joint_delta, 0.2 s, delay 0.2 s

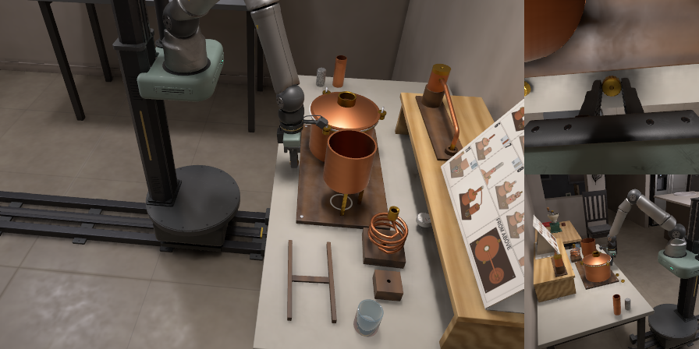R joints 42 46 2 109 9 20 -48, 435 -313 742, 11 0 -99, 0 -100 0, 27. Torso joints 490. Base. Camera 431 -1342 1596, -7 74 -67, 99 10 1

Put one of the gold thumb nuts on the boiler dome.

R525443522501466562441494
